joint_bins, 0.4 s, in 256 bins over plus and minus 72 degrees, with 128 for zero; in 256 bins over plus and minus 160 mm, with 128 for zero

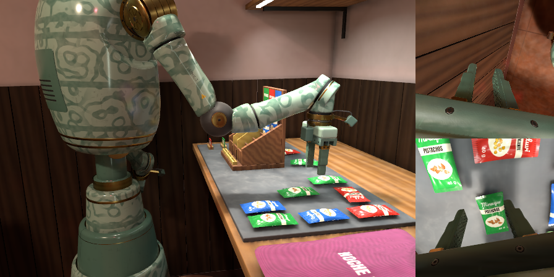R joints 21 20 31 84 64 -143 52, 379 -516 891, -3 3 -100, -49 -87 -1, 57. L joints 5 16 -67 70 17 -103 65, 205 230 646, 16 58 -80, -57 -61 -56, 26. Torso joints 424. Base. Camera -414 -1008 1179, 62 75 -22, 77 -64 -2

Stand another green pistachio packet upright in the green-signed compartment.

130 130 127 121 127 129 126 133 128 128 128 128 128 128 128 61 128 128 128 128
